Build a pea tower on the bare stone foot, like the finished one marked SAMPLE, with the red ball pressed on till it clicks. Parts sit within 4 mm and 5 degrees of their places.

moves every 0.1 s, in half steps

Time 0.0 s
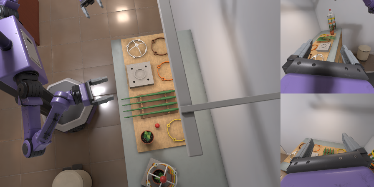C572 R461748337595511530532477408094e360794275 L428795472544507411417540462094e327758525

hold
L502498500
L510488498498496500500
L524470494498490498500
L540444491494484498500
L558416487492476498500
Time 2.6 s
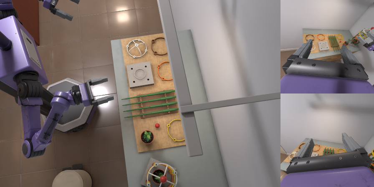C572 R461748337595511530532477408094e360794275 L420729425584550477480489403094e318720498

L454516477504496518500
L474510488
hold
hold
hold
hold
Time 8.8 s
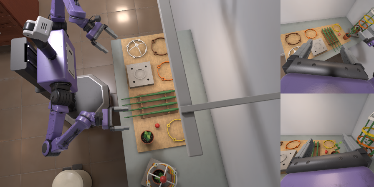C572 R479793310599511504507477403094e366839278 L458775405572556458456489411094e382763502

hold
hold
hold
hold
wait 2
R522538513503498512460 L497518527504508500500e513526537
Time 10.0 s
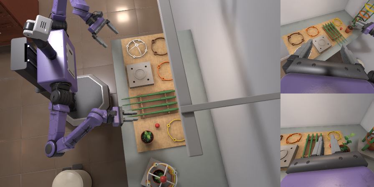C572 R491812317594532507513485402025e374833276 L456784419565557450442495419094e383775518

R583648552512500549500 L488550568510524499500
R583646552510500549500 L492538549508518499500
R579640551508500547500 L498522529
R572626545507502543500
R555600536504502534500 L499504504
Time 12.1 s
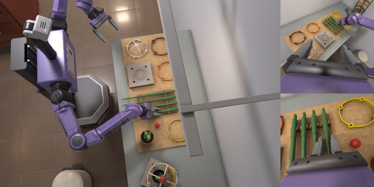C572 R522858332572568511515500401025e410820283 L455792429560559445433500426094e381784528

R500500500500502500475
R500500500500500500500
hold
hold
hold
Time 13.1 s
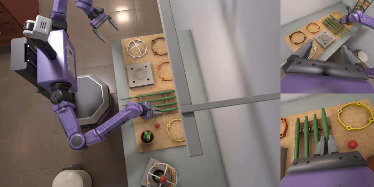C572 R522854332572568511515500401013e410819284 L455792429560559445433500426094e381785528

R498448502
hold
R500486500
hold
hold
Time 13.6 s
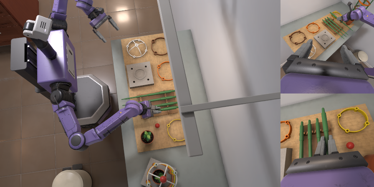C572 R522847332572568511515500401013e410817284 L455792429560559445433500426094e381785528

R500500500
hold
R499490508492490499500
R497470521475474495500
R493450537459454493500e513488508
R488436552444442491500e518482512
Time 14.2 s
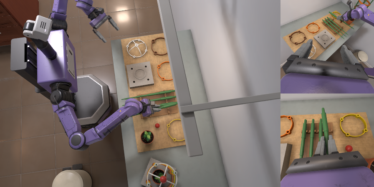C572 R521842335572568512529486405013e411816284 L455792429560559445433500426094e381784528

R486434562438434490500
R485436570434430488500
R485440574434428488500
R484446579434428488500
R484452581434428486500
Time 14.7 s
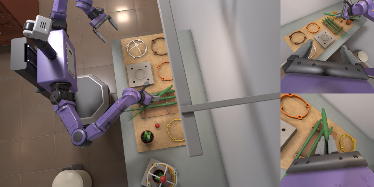C572 R519831349571569516563448442013e416811288 L455792429560559446433500426094e381784528

R480458585434428486500
R481462587434428486500
R479464589434428486500
R481468591436428484500
R479474591436428484500
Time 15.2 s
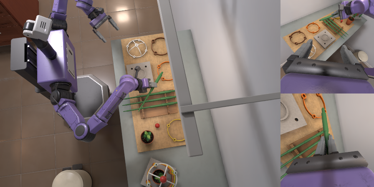C572 R515824365569570518571430498013e421803294 L455792429560559446433500426094e381784528

R479478591436426484500
R479482591436426484500
R477482592436426484500
R477486592437426482500e526468547
R477490590437426482500
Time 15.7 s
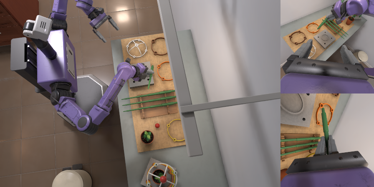C572 R511820384567571522545438564013e426795303 L455792429560559446433500426094e381784528

R479492587437426482500
R478496585437426480500
R478498583439426479500
R478500579439426479500
R479502575439428479500
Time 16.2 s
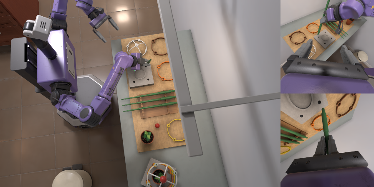C572 R507820401565572525497470595013e430789313 L455792429560559446433500426094e381784528

R480508567445432481500
R483514557452442484500
R487518542464456488500
R491518525477472493500
R496516513
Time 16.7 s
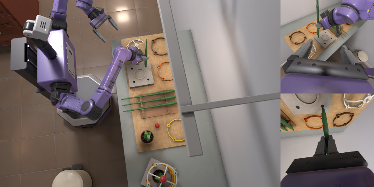C572 R504822410563573526464498593013e432786320 L455792429560559445433500426094e381784528

hold
R498504502498498498500
hold
R500500500
R500500500
hold
R500502500
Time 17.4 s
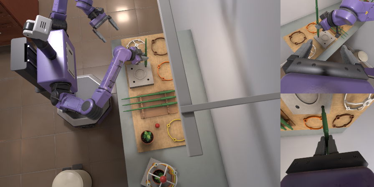C572 R504823410563573526462500593013e432786321 L455792429560559445433500426094e381784528

R500508498
R500516498
R500526498500498500500
R498532498
R498536500
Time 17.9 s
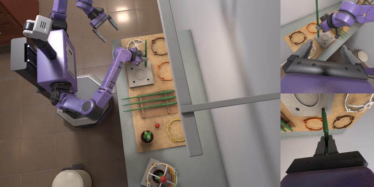C572 R504827410563573526462500592013e433787320 L455792429560559445433500426094e381784528

R500532500
R500528500
R500520500
hold
hold
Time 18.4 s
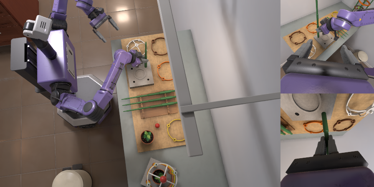C572 R504832410563573526461500592013e433789319 L455792429560559445433500426094e381784528

hold
hold
R500502500500500502519
hold
hold
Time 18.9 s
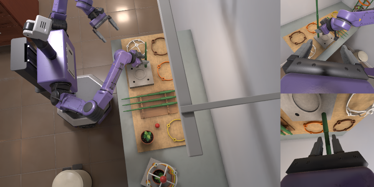C572 R503832410563573526461500592032e434789319 L455792429560559445433500426094e381785528

hold
hold
hold
R476488489502504500500
R455476477506508501500
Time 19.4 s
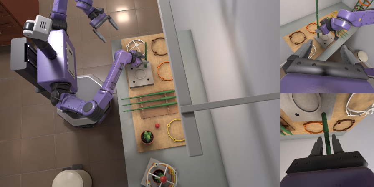C572 R503832410563573526462499592032e433789319 L455792429560559445433500426094e381784528

R435466466515520504500
R430466458525532507500e466498450
R436472454536550512500
R447480450546562514493
R461488448554572515500
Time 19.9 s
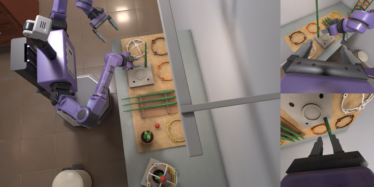C572 R492826403565572525479485597032e427788310 L455792429560559445433500426094e381785528

R471492447557576517500
R481498446558576515500
R491502445558576515500
R499508446560576513500
R505512445560576513500
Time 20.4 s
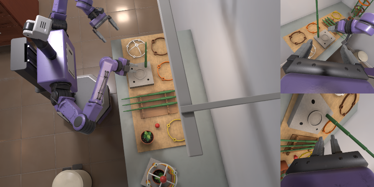C572 R487825392569570518534447578025e423791302 L455792429560559445433500426094e381785528

R509516444562576510500
R513520444562576510500
R519524445562576508500e497538474
R524526447561576506500
R528530448563576506500
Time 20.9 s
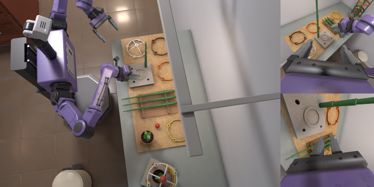C572 R490829381572569511565428525025e421798297 L455792429560559445433500426094e381784528

R532534450563576504500
R534536451563576504500
R536540453563576502500
R537542455563576500500
R539546457564574498500
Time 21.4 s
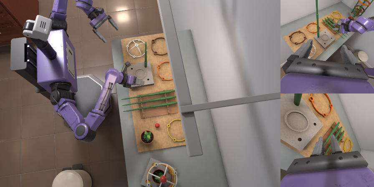C572 R497836372573568503563433460025e421804294 L455792429560559445433500426094e381784528

R541550461564574498500
R542552465564574496500
R540552469560570497500
R537548473554564495500
R530540480544550495500
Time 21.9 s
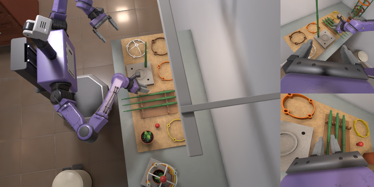C572 R505846365574567495531460414025e423810294 L455792429560559445433500426094e381784528

R520528485532536496500
R511518493520522498500
R505508495
hold
hold
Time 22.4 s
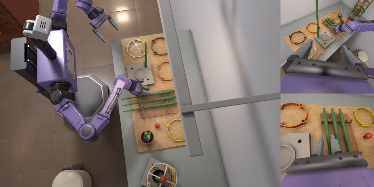C572 R508850363574567492515473405025e425812294 L455792429560559445433500426094e381784528

hold
R520516498
R538530495498500498500
R552544494e522524515
R552544494e522522517
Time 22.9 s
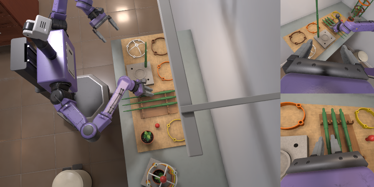C572 R513854362575566492514472405025e426813296 L455792429560559445433500426094e381784528

R540534495
R526522497
R514510498
hold
hold
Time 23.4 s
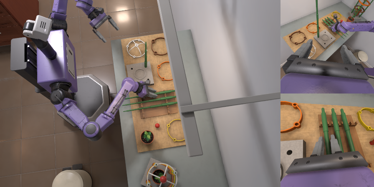C572 R518858362575566492514472405025e429816297 L455792429560559445433500426094e381784528

hold
R500500500500500500475
hold
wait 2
R498496500
R498470500
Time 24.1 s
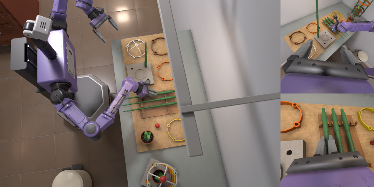C572 R518858362575566492514472405013e429816297 L455792429560559445433500426094e381785528

R498444500
R500430502
R500436502
R500458502
hold
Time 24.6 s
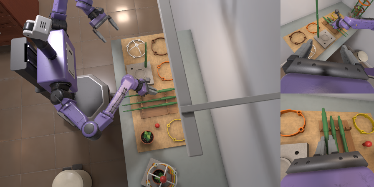C572 R517848362575566492514472405013e428812298 L455792429560559445433500426094e381785528

hold
hold
hold
R499480504484482502500
R497458508466464504500
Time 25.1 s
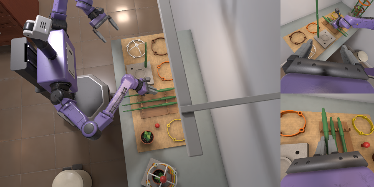C572 R517846362575566492518469407013e428811298 L455792429560559445433500426094e381785528

R496438513450446506500
R492430517440438505500
R491430521436434506500
R491432523434432504500
R489438524434430504500
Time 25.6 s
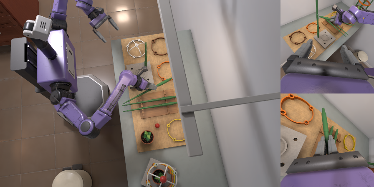C572 R516833366574567497553439441013e427804299 L455792429560559445433500426094e381785528

R489440526434430504500
R487446526434430504500e495470511
R485452528434430504500
R486458530436430502500
R486462530436428500500
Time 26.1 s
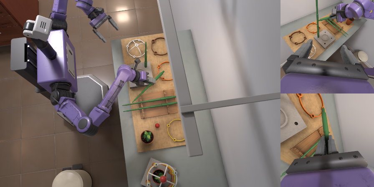C572 R514823371573568502568427501013e426797301 L455792429560559445433500426094e381785528

R484466532436428500500
R484470532435428498500
R484476532435428498500
R484480532435428498500
R486484534435428498500
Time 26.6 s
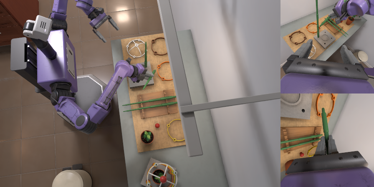C572 R510818377571570507552441562013e425792304 L455792429560559445433500426094e381785528

R486490534435428498500
R486496534435428496500
R488502532437428496500
R488508532439428494500
R490514530441430495500
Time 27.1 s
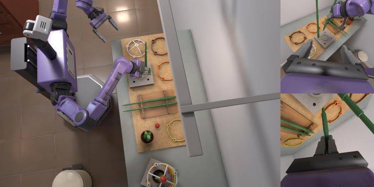C572 R508818384569572511511475596013e425788307 L455792429560559445433500426094e381785528

R493522525447438495500
R495526521457448495500
R498526512469466498500
R497522508484480498500
R498514502492490499500
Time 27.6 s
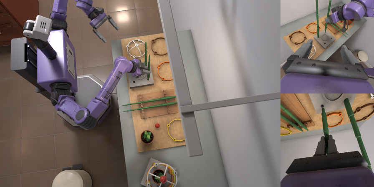C572 R507822387567573513483499598013e425787309 L455792429560559445433500426094e381785528

R498508502
hold
hold
R500500500
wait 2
R500504498e504508498
R500508498
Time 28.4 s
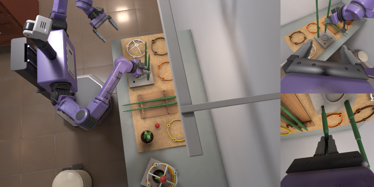C572 R507823387567573513481500598013e425787309 L455792429560559445433500426094e381785528

R500514498500502500500
R500516498
R500522498
R498528498
R500532500
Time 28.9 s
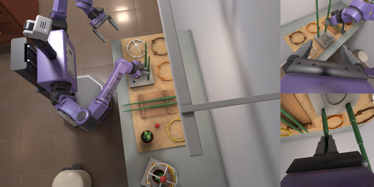C572 R507827387567573512482500598013e426789308 L455792429560559445433500426094e381785528

R500532500
R500526500
R498520500
hold
hold
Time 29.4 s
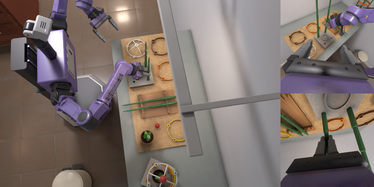C572 R507832387568573512482500598013e427790308 L455792429560559445433500426094e381785528

hold
R500502500500500500519
hold
hold
hold
hold
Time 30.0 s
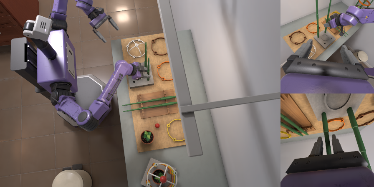C572 R507832387568573512482500598032e427790308 L455792429560559445433500426094e381785528

hold
R475486493502502500500
R452472484506508501500
R430458468514520500500
R424452453524536501500
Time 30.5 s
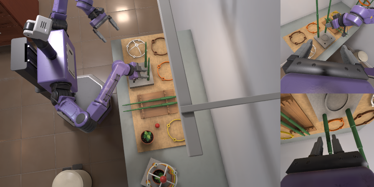C572 R502829385568572512485497599032e424790305 L455792429560559445433500426094e381785528

R428452436536554500500
R436454425548568498540
R445458418554576497540
R449460416558580495540
R455462415560580495522
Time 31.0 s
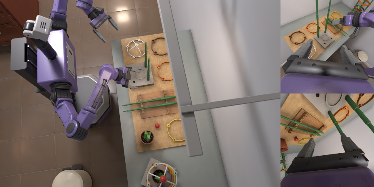C572 R489820371572569504526468591089e413792294 L455792429560559445433500426094e381785528

R459466416562580492500
R465472416563580490500e463540460
R472478417563580488500e467542464
R477484416563580486500
R484490417563578484500
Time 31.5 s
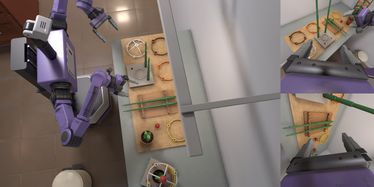C572 R483815355576565492560435547094e405799286 L455792429560559445433500426094e381784528

R490496419562578482500
R496504420562576480500
R502512419562576476500
R506518421561574474500
R512526422561574472500
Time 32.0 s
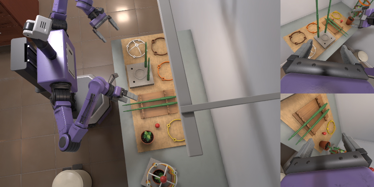C572 R482815341577561481560421489094e400808281 L455792429560559445433500426094e381785528

R514532422561574472500
R519536423563572468500
R521540423562572466500
R525546424560570464500
R525550424560570462500
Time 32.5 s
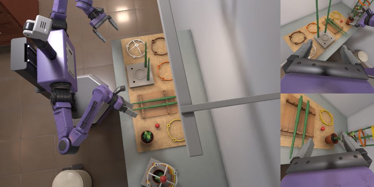C572 R485822324576555466520431431094e396818278 L455792429560559445433500426094e381784528

R527554424560570460500
R525556424559568456500
R525558422559568454500
R525560424557566453500
R523558429553562453500
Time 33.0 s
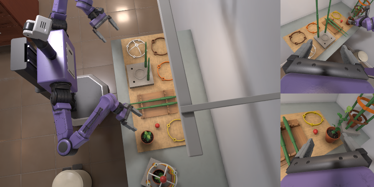C572 R491833309572550453467466412094e393824277 L455792429560559445433500426094e381784528

R520554435547556456500
R516542448538544465500
R509532463527532474500
R505518477516520484500
hold
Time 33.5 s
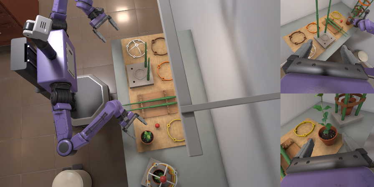C572 R494841299568547444438498422094e392827277 L455792429560559445433500426094e381784528

hold
hold
hold
R517510488500498500500
R533520476
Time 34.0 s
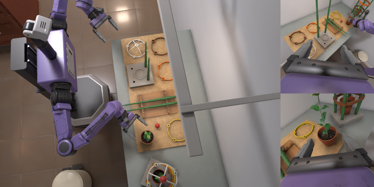C572 R495842298568546444437500423094e392827277 L455792429560559445433500426094e381784528

R548530464
R553534459
R548532462
R540528469
R528520478
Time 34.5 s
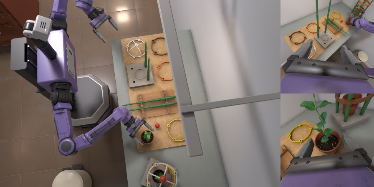C572 R504848291568547444437500423094e395825278 L455792429560559445433500426094e381784528

R518512486
hold
hold
hold
hold
R500500500500500500483
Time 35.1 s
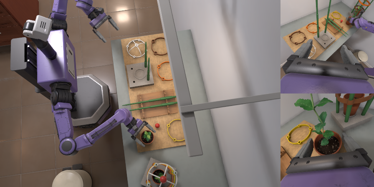C572 R506849290569547444437500422094e396824278 L455792429560559445433500426094e381784528

hold
hold
hold
R500484500
R500454500
R500434500
